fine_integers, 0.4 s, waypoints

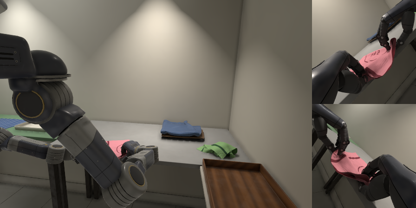R 519 -166 792, 30 52 -80, 41 69 60, 6, tips 17 41 120, 21 59 123, 4 64 124, -13 65 122, -28 66 109. L 470 -45 790, 58 -14 -80, -78 19 -60, 0, tips 13 -48 121, 16 -59 125, 4 -58 125, -13 -52 121, -28 -54 109. Base. Camera -215 -632 1259, 91 36 -21, 37 -93 2
51908,-16552,79180,7481,27322,9113,579,1695,4106,12035,2079,5927,12339,414,6443,12386,-1260,6469,12201,-2795,6629,10936,46965,-4542,78955,-16420,20901,-7008,0,1345,-4786,12057,1641,-5879,12532,401,-5776,12490,-1275,-5176,12143,-2765,-5426,10934,0,0,0

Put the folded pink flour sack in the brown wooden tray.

51725,-16958,79313,7486,27308,9117,0,1782,5588,11518,2032,4924,12132,405,5655,12289,-1260,5940,12203,-2702,6101,10936,46975,-4534,78951,-16417,20905,-7013,0,1935,-7206,10650,1954,-3755,11636,452,-4813,12062,-1276,-5170,12145,-2745,-5486,10934,-2,-15,1
